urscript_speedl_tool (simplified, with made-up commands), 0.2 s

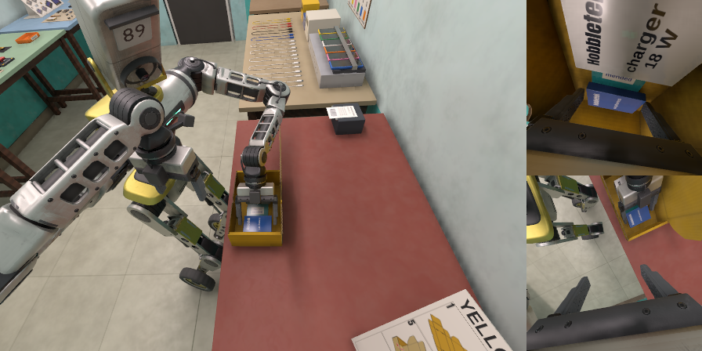R -210 429 323, 0 100 0, 97 0 -24, 89. L -65 701 398, -2 83 -56, 100 0 -3, 101. Base. Camera 731, -5 77 64, 100 7 0

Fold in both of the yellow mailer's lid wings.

right: speedl(in_tool([0.000, 0.000, 0.000, 0.00, 0.00, 0.00]), a=5)
right: rq_move(48)
left: speedl(in_tool([-0.005, 0.000, -0.009, 0.00, 0.00, 0.00]), a=5)
left: rq_move(20)
set_base([0.000, 0.000, 0.00])
